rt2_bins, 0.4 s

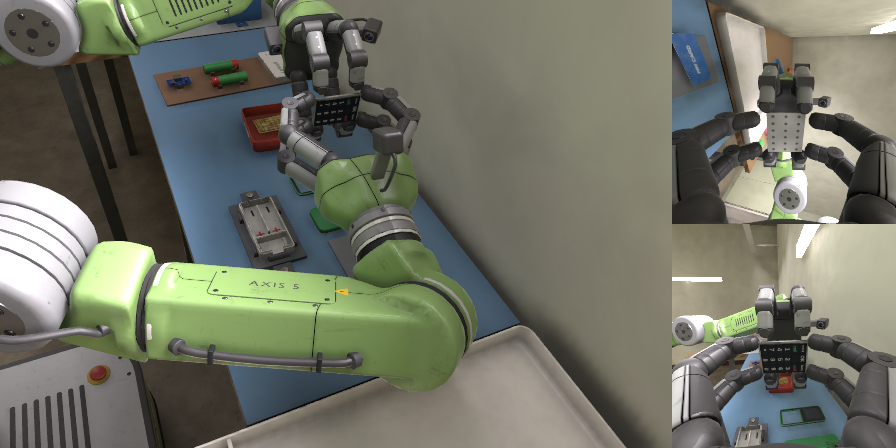R 533 -156 215, 12 97 20, 99 -12 0, 46, tips 18 -31 134, 18 31 134, -18 31 133, -18 -31 134. L 533 -166 211, -11 -97 -22, -4 -22 97, 46, tips 18 31 131, 18 -31 130, -18 -31 131, -18 31 130. Base. Camera 332 -585 513, 32 63 -71, 92 -40 5

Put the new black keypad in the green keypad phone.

0 128 128 128 128 128 128 168 128 128 128 128 128 128 128 128 128 128 128 128 128 128 128 128 128 128 181 128 123 128 128 132 128 128 132 129 128 124 127 128 128 128
